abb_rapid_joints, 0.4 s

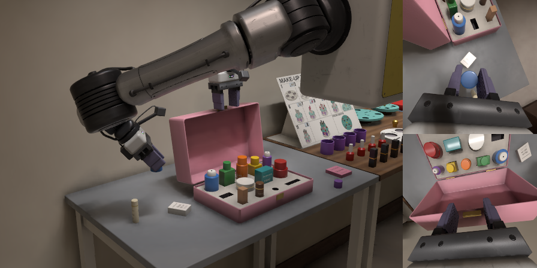R joints 83 18 -97 97 86 -83 79, 481 -10 266, -6 -1 -100, 0 100 -1, 52. L joints 54 54 -78 89 111 -73 82, 453 270 156, -32 -55 -77, -87 50 0, 32. Torso joints 456. Base. Camera -498 897 580, 74 -61 -29, -64 -77 -1
T_ROB_R: MoveAbsJ [83.2,17.9,-96.6,96.6,86.0,-83.3,79.3], vmax, fine, tool0;
T_ROB_R: g_MoveTo 51.7;
T_ROB_L: MoveAbsJ [54.3,54.2,-77.9,88.7,111.3,-73.2,82.5], vmax, fine, tool0;
T_ROB_L: g_MoveTo 31.6;
Set_torso [455.9];
Set_base [0.0,0.0,0.0];

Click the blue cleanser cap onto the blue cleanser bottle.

T_ROB_R: MoveAbsJ [81.1,26.9,-98.2,112.0,81.0,-81.8,90.8], vmax, fine, tool0;
T_ROB_L: MoveAbsJ [53.1,54.4,-77.9,93.8,109.2,-67.3,91.0], vmax, fine, tool0;
T_ROB_L: g_MoveTo 0.4;
Set_base [0.1,-0.1,0.0];
